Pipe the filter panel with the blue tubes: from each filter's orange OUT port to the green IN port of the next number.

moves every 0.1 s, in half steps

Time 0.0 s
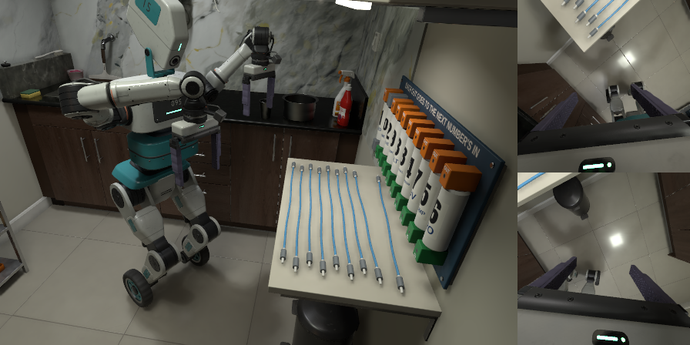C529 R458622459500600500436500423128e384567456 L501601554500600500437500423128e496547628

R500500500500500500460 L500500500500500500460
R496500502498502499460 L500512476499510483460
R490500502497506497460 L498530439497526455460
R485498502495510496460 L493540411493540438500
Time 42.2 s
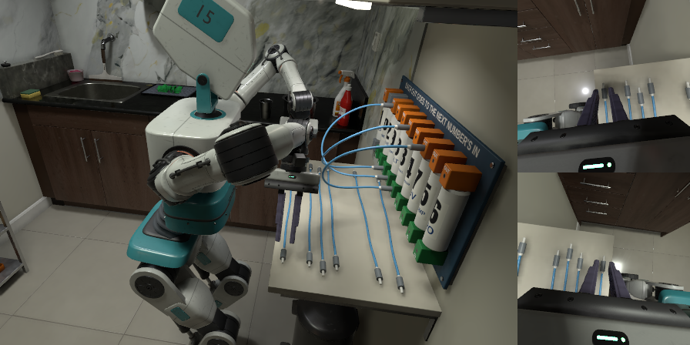C529 R519635405493591458401500517023e495557366 L537635528505591542599500488023e518554571

hold
hold
hold
L500498497
hold
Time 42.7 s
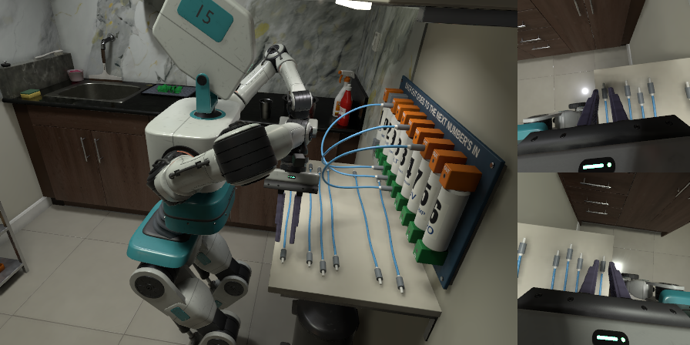C529 R519635405493591458401500516023e495557365 L537635528505591542599500488023e518554571

hold
hold
R500518500 L500520500
R500538500 L500538500
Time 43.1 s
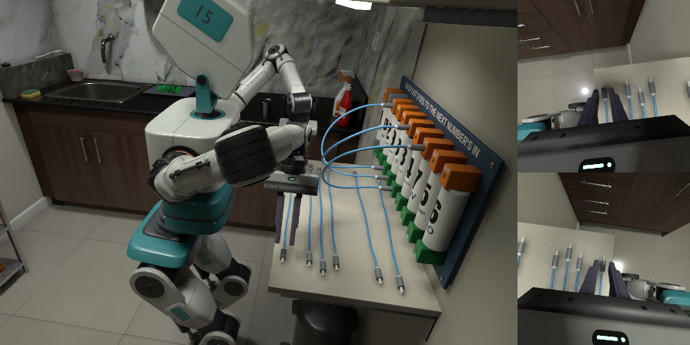C529 R519638405493591458401500516023e495558365 L537638528505591542599500488023e518555571

R500542500 L500542500
R500536500 L500536500
R499532502 L500532500
R500526500 L500526500
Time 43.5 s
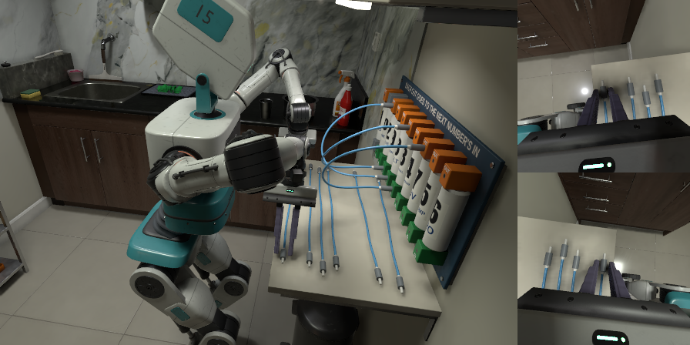C529 R519645405493591458401500516023e499561366 L537645528505591542599500488023e522558570

R500514500 L500516500
R500504500
hold
R500504500502500501500
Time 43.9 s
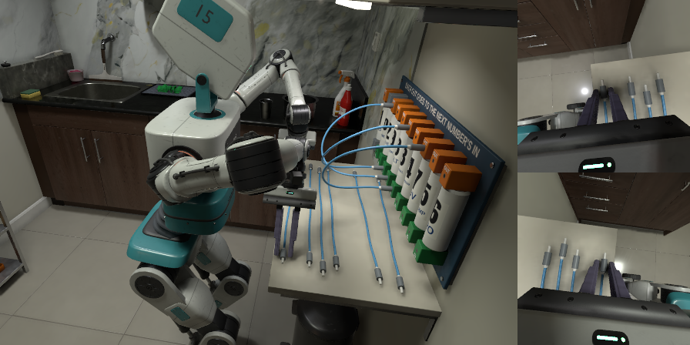C529 R519646405493591458401500516023e499562366 L537646528505591542599500488023e522559569

hold
hold
R500504500500500500477 L500504500500500500477
hold
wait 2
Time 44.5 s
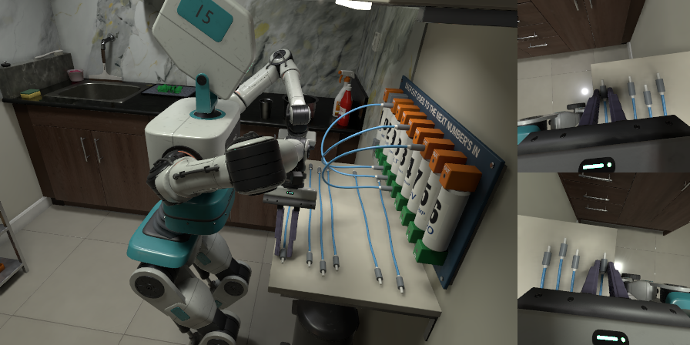C529 R519646405493591458401500516020e499562366 L537646528505591542599500488019e523559569

hold
hold
R503498500 L503498500e496492499
R504470501500496497500 L501466496498504499500e482480503
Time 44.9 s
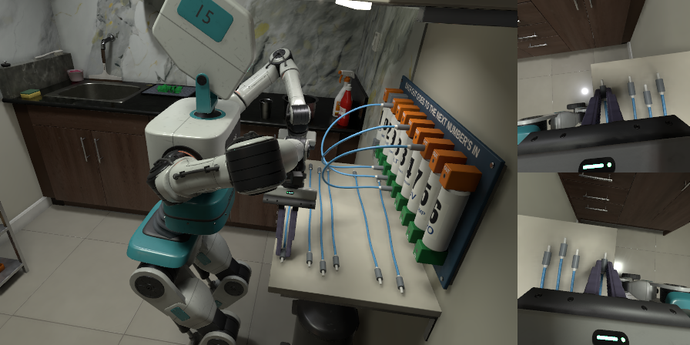C529 R519646405493591458401500516013e499562366 L537645528505591542599500488013e522558569

R507440504500490494500 L501426490500510494500e468468506
R519428506499476489500 L501398477498522487500e461460505
R537434506499462483500 L510388464496536483500e456458504
R553450507500452476500 L517386451495546482500e456462504
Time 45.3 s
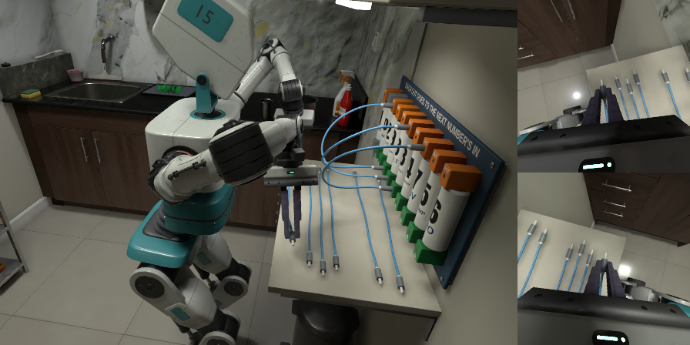C529 R525631406512590459401511494013e493557365 L539623522523590536594489467013e514550570

R562462509503446473500 L518388444492552479500e458472508
R565466514506444476500 L517388441490552481500e465480512
R565466517509446478500 L517388438489550482500e472486510
R566468518510446480500 L518392434488550487500e481492507
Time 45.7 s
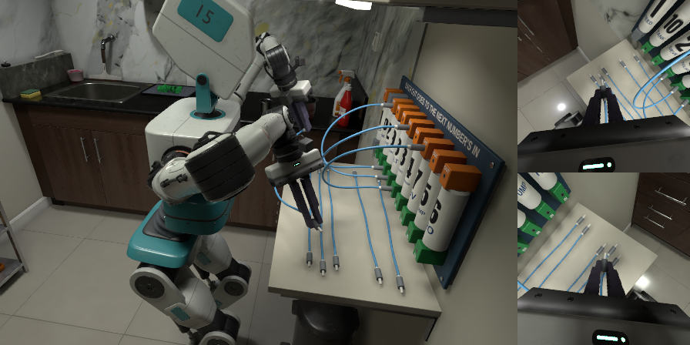C529 R537624409539588472412527460013e486559357 L542602510544588519575476439013e506545572

R566474518513448479500 L522396429488550487500e489496504
R567482521518448476500 L532406424485550487500e503502500
R567492524522446474500 L543420418484552488500e515508498
R567500527528446474500 L557438414482554490500e530518497
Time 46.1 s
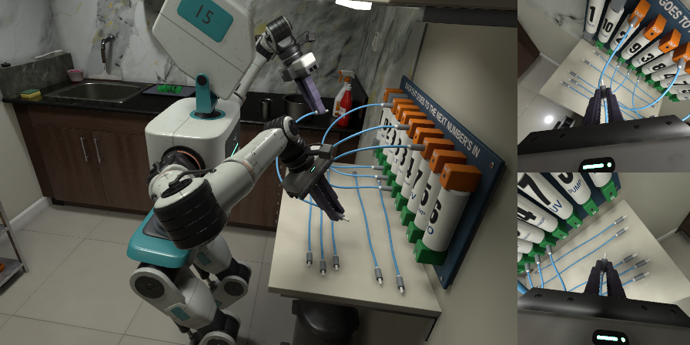C529 R554620414561579508444549433013e476572346 L550579492553583486540461417013e506545572

R564504533531448477500 L568454413481554491500e541528493
R562504544534450479500 L578472414480552496500e550536491
R562502557536452484500 L587484416480552496500e557542484
R565498560532456488500 L594492420481550497500e561546473
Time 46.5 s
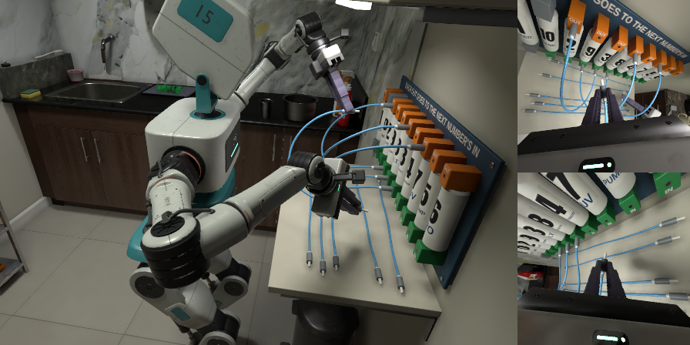C529 R567621424560563549478572434013e471585340 L568573473544578455505448415013e517552569

R566494555526462491500 L598500431483542498500e560544462
R568494538519474493500 L590502449487528499500
R561496522511486496500 L574502467493516499500
R535498509506494500500 L541502483497508497500
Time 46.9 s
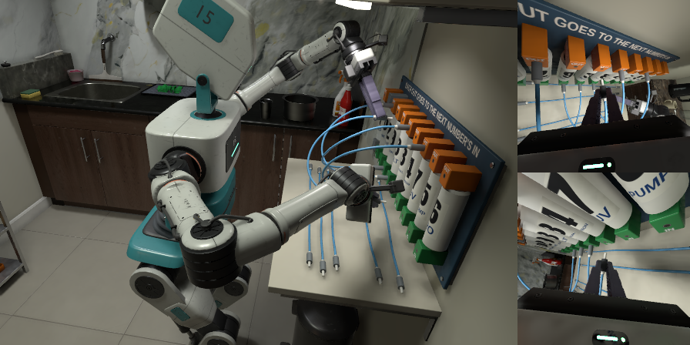C529 R581620431552554566491580441013e483589344 L586573463534574442489442420013e528559560

R510498504 L512502495
hold
hold
hold
hold
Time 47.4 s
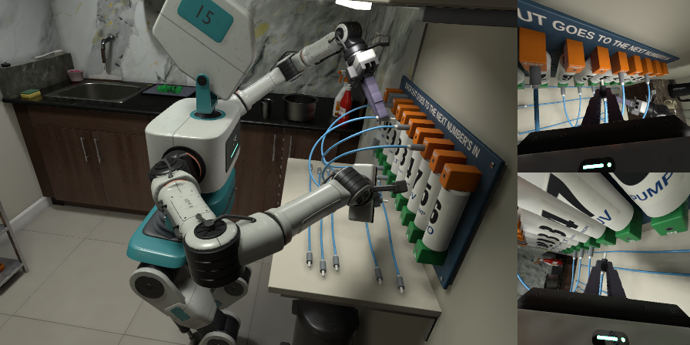C529 R581620432552554566491580441013e485589344 L586574463534573441488442420013e529560559

L499500502
hold
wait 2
R517498499 L515498498
R534496498 L531498492
